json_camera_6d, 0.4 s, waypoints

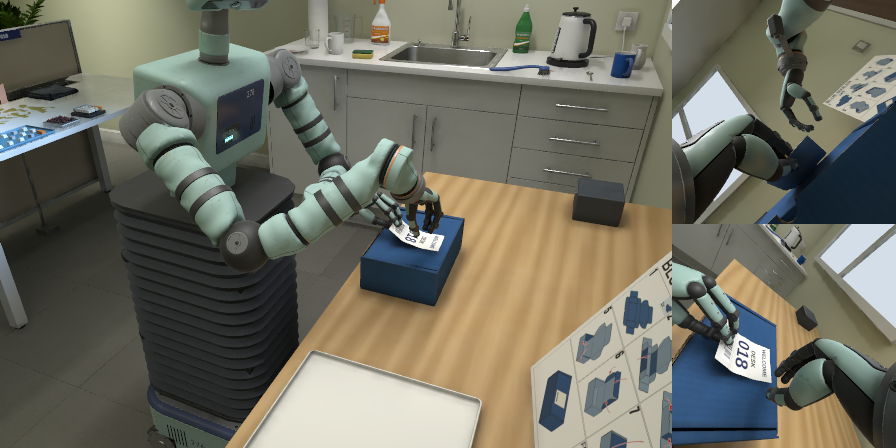R 171 10 1061, 6 86 51, 79 -35 50, 16, tips 13 25 105, 18 54 106, 4 54 106. L 128 -1 1148, 78 61 -15, -40 67 62, 0, tips 13 -32 104, 18 -42 105, 4 -40 105. Base. Camera 658, -1 -88 -48
{"right": {"position": [0.171, 0.010, 1.061], "rotation": [-0.612, -0.376, 0.696, 0.789, -0.355, 0.502], "gripper": 0.016, "thumb": [0.013, 0.025, 0.105], "index": [0.018, 0.054, 0.106], "middle": [0.004, 0.054, 0.106]}, "left": {"position": [0.128, -0.001, 1.148], "rotation": [-0.483, 0.421, -0.768, -0.404, 0.671, 0.622], "gripper": 0.000, "thumb": [0.013, -0.032, 0.104], "index": [0.018, -0.042, 0.105], "middle": [0.004, -0.040, 0.105]}, "base": [0.000, 0.000, 0.000]}

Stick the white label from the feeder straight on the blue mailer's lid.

{"right": {"position": [0.171, 0.010, 1.061], "rotation": [-0.612, -0.376, 0.696, 0.789, -0.355, 0.502], "gripper": 0.017, "thumb": [0.013, 0.025, 0.105], "index": [0.018, 0.054, 0.106], "middle": [0.004, 0.054, 0.106]}, "left": {"position": [0.128, 0.001, 1.150], "rotation": [-0.483, 0.421, -0.768, -0.405, 0.670, 0.622], "gripper": 0.000, "thumb": [0.012, -0.038, 0.102], "index": [0.017, -0.039, 0.104], "middle": [0.004, -0.038, 0.103]}, "base": [0.000, 0.000, 0.000]}
